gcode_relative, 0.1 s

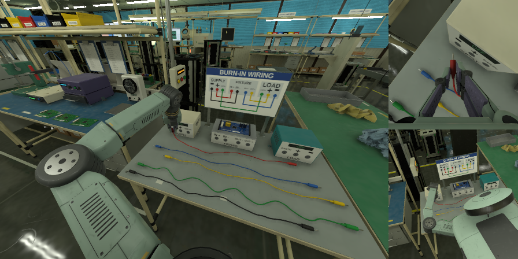R 801 218 99, 34 16 -93, 44 -90 0, 12. Base. Camera 243 13 518, 80 12 -58, 15 -99 0

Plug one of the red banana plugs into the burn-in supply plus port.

G91 G1 X-1.4 Y-1.8 Z-3.7 A0.9 B0.4 C-3.6 S0.0
